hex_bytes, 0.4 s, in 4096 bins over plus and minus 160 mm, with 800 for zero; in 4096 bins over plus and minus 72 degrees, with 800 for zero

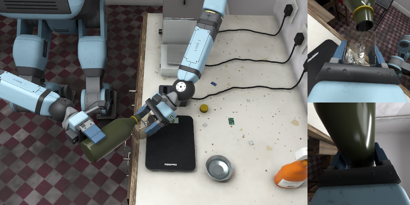R -158 784 415, 73 5 -69, 11 -99 5, 70. L -30 860 537, -75 47 -47, -53 0 85, 60. Camera 1670, 0 81 59, 100 0 0

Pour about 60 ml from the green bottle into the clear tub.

8008237FC8038007E7518800800800800800800664
